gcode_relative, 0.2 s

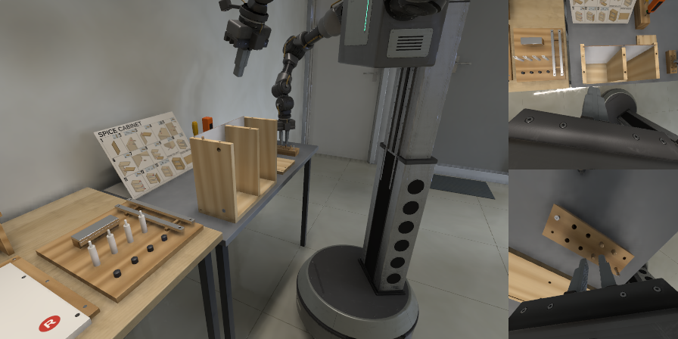R 311 -436 811, 0 0 -100, -96 -27 0, 20. L 516 217 1229, 30 -30 -90, -71 -70 0, 0. Base. Camera 484 992 1279, 0 -92 -40, -100 1 -3

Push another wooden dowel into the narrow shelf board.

T1 G91 G1 X-0.1 Y0.1 Z-3.1
T2 G91 G1 X0.0 Y0.0 Z0.0 A0.0 B0.0 C0.0 S0.2
